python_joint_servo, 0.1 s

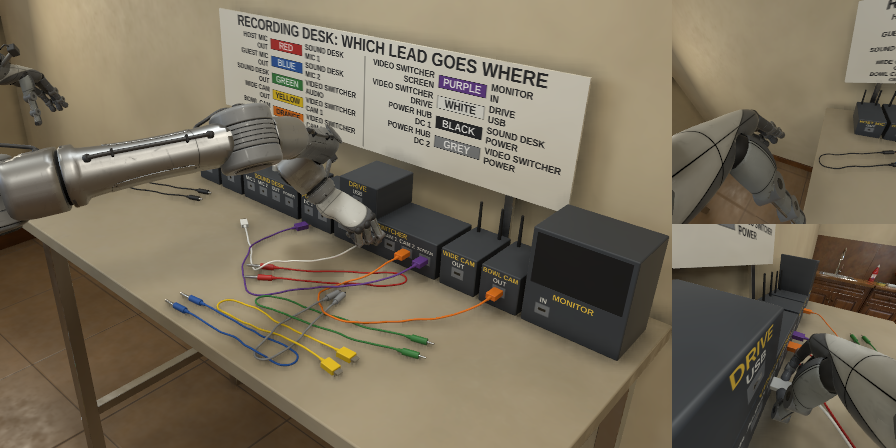R joints 88 45 -105 61 -114 72 -38, 800 -346 898, 42 0 -91, 0 -100 0, 3, tips 18 38 121, 20 65 123, 7 49 67, -11 47 60. L joints 64 117 -63 123 -100 47 -96, 501 438 1093, 27 -32 -91, -77 -64 0, 104, tips 9 10 133, 25 -112 135, 6 -113 135, -11 -113 131. Torso joints 701. Base. Camera -208 -1187 1609, 65 61 -45, 68 -73 0
right.servo_j([1.544, 0.789, -1.829, 1.056, -1.990, 1.258, -0.663])
right.gripper.move(0.003)
right.move_thumb(0.018, 0.038, 0.121)
right.move_index(0.020, 0.065, 0.123)
right.move_middle(0.007, 0.049, 0.067)
right.move_ring(-0.011, 0.047, 0.060)
left.servo_j([1.118, 2.050, -1.107, 2.142, -1.754, 0.819, -1.668])
left.gripper.move(0.104)
left.move_thumb(0.009, 0.010, 0.133)
left.move_index(0.025, -0.112, 0.135)
left.move_middle(0.006, -0.113, 0.135)
left.move_ring(-0.011, -0.113, 0.131)
torso.move(0.701)
base.move(0.000, 0.000, 0.000)

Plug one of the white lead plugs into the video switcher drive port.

right.servo_j([1.542, 0.784, -1.828, 1.044, -1.989, 1.254, -0.672])
right.gripper.move(0.000)
right.move_thumb(0.019, 0.046, 0.118)
right.move_index(0.020, 0.057, 0.120)
right.move_middle(0.007, 0.048, 0.067)
right.move_ring(-0.011, 0.046, 0.060)
left.servo_j([1.118, 2.049, -1.107, 2.141, -1.754, 0.819, -1.668])
